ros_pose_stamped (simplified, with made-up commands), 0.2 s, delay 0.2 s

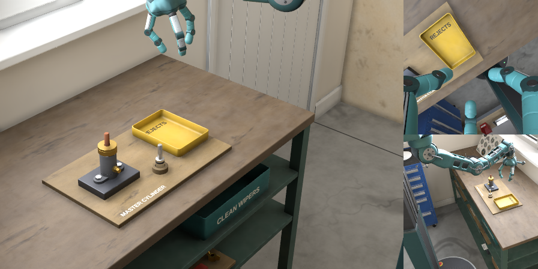R 566 253 273, -20 -16 -97, -75 -61 26, 60, tips 0 -38 153, 33 19 152, -33 19 152. Base. Camera -649 1167 979, 65 -54 -54, -62 -78 2
pose: {position: {x: 0.5655, y: 0.2529, z: 0.2731}, orientation: {x: 0.897, y: -0.424, z: -0.055, w: 0.117}}
gripper: {position: 0.0598}
thumb: {thumb_x: 0.0000, thumb_y: -0.0384, thumb_z: 0.1527}
index: {index_x: 0.0330, index_y: 0.0191, index_z: 0.1520}
middle: {middle_x: -0.0330, middle_y: 0.0191, middle_z: 0.1520}
base: {forward: 0.0000, left: 0.0000, turn_left: 0.000}

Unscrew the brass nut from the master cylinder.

pose: {position: {x: 0.5657, y: 0.2528, z: 0.2729}, orientation: {x: 0.897, y: -0.424, z: -0.055, w: 0.116}}
gripper: {position: 0.0604}
index: {index_x: 0.0329, index_y: 0.0196, index_z: 0.1520}
middle: {middle_x: -0.0329, middle_y: 0.0196, middle_z: 0.1520}
base: {forward: 0.0103, left: 0.0002, turn_left: 0.046}
